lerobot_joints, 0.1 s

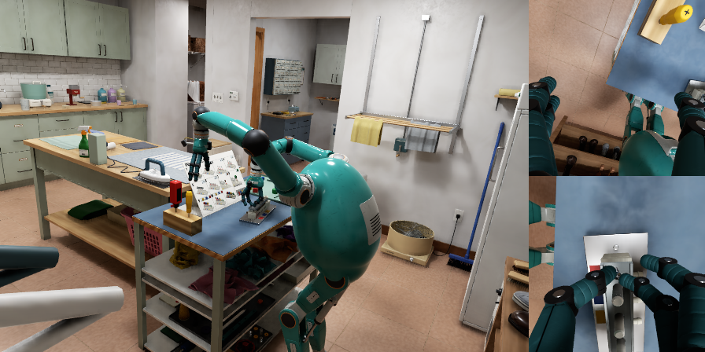R joints 116 37 -80 108 98 -77 82, 383 57 917, -3 12 -99, 97 25 0, 13, tips 0 -9 145, 12 34 147, -12 9 148. L joints 24 136 7 90 -45 96 -58, 398 425 1156, 0 0 -100, 35 -94 1, 126, tips 0 75 145, 12 -74 147, -12 -74 147. Torso joints 421. Base. Camera -585 1471 1597, 52 -80 -29, -83 -56 7
{"right_j1.pos": 116.2, "right_j2.pos": 36.9, "right_j3.pos": -79.6, "right_j4.pos": 108.5, "right_j5.pos": 98.0, "right_j6.pos": -76.8, "right_j7.pos": 81.7, "right_grip.pos": 11, "right_thumb_x.pos": 0.0, "right_thumb_y.pos": -9.1, "right_thumb_z.pos": 144.9, "right_index_x.pos": 11.5, "right_index_y.pos": 33.7, "right_index_z.pos": 146.7, "right_middle_x.pos": -11.5, "right_middle_y.pos": 9.2, "right_middle_z.pos": 147.6, "left_j1.pos": 23.9, "left_j2.pos": 135.5, "left_j3.pos": 6.9, "left_j4.pos": 90.1, "left_j5.pos": -45.1, "left_j6.pos": 96.0, "left_j7.pos": -57.9, "left_grip.pos": 100, "left_thumb_x.pos": 0.0, "left_thumb_y.pos": 75.1, "left_thumb_z.pos": 145.4, "left_index_x.pos": 11.5, "left_index_y.pos": -74.1, "left_index_z.pos": 146.5, "left_middle_x.pos": -11.5, "left_middle_y.pos": -74.1, "left_middle_z.pos": 146.5, "t1.pos": 420.6, "forward.pos": 0.0, "left.pos": 0.0, "turn_left.pos": 0.0}

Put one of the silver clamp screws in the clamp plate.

{"right_j1.pos": 116.0, "right_j2.pos": 37.0, "right_j3.pos": -79.6, "right_j4.pos": 108.6, "right_j5.pos": 97.9, "right_j6.pos": -76.7, "right_j7.pos": 81.7, "right_grip.pos": 0, "right_thumb_x.pos": 0.0, "right_thumb_y.pos": -6.5, "right_thumb_z.pos": 143.9, "right_index_x.pos": 11.5, "right_index_y.pos": 34.1, "right_index_z.pos": 146.8, "right_middle_x.pos": -11.5, "right_middle_y.pos": 3.4, "right_middle_z.pos": 145.5, "left_j1.pos": 23.9, "left_j2.pos": 135.5, "left_j3.pos": 6.9, "left_j4.pos": 90.1, "left_j5.pos": -45.1, "left_j6.pos": 96.0, "left_j7.pos": -57.9, "left_grip.pos": 100, "left_thumb_x.pos": 0.0, "left_thumb_y.pos": 75.1, "left_thumb_z.pos": 145.4, "left_index_x.pos": 11.5, "left_index_y.pos": -74.1, "left_index_z.pos": 146.5, "left_middle_x.pos": -11.5, "left_middle_y.pos": -74.1, "left_middle_z.pos": 146.5, "t1.pos": 420.6, "forward.pos": 0.0, "left.pos": 0.0, "turn_left.pos": 0.0}
